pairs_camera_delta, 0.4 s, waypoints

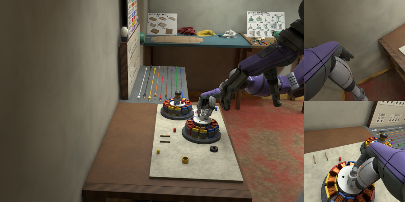R 221 63 1326, -29 95 13, -65 -30 70, 11, tips 15 28 124, 15 63 125, 6 45 62, -10 43 56. L 223 2 684, -1 92 40, 100 1 0, 96, tips 15 12 123, 21 -106 124, 4 -106 125, -13 -107 122. Base. Camera 684, 1 -92 -39

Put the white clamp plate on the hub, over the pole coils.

R: position x=+1 y=+10 z=+4 rotation rx=+0.1 ry=+0.4 rz=+0.1 grip=-11 thumb thumb_x=+1 thumb_y=+15 thumb_z=-5 index index_x=+2 index_y=-14 index_z=-5 ring ring_x=+0 ring_y=+0 ring_z=+0 | L: position x=-1 y=-1 z=+0 rotation rx=+0.0 ry=-0.1 rz=-0.1 | base forward=+0 left=+0 turn_left=+0.0
